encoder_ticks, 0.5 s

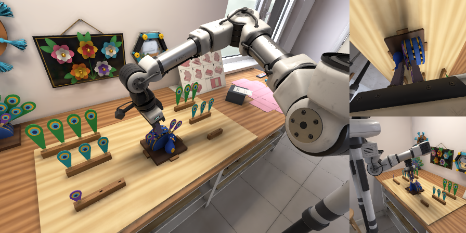R joints 29 107 -105 119 -83 89 -3, 618 122 134, 0 -34 -94, 100 -1 1, 20. Torso joints 628. Base. Camera 235 368 527, 61 -52 -59, -60 -80 8
2376,3270,856,3401,1107,3061,2014,20,628,0,0,2048

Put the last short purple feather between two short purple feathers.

2288,3272,911,3362,1164,3065,2066,20,628,0,0,2048
